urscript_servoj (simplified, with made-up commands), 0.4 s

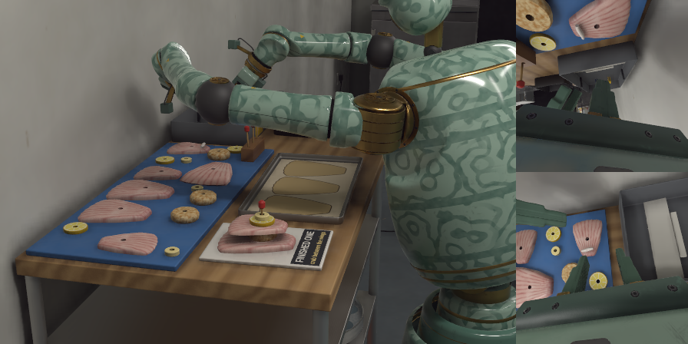R joints 115 7 -87 67 -126 73 13, 716 59 129, 54 34 -77, 53 -85 0, 44. L joints 115 34 -90 63 137 -63 133, 751 147 142, 40 -64 -65, 91 22 34, 0. Torso joints 159. Base. Camera -657 1432 601, 64 -70 -32, -74 -67 -1
right: servoj([2.0091, 0.1153, -1.5203, 1.1763, -2.1911, 1.2688, 0.2254])
right: rq_move(152)
left: servoj([1.9986, 0.5969, -1.5649, 1.0977, 2.3982, -1.1038, 2.3277])
left: rq_move(255)
set_torso([0.159])
set_base([0.000, 0.000, 0.0000])

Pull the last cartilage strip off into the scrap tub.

right: servoj([1.9160, -0.0531, -1.5671, 1.0546, -2.3784, 1.1481, 0.4788])
left: servoj([1.8765, 0.6112, -1.5626, 1.0869, 2.3394, -0.9588, 2.2349])
set_base([0.000, 0.000, 0.0002])
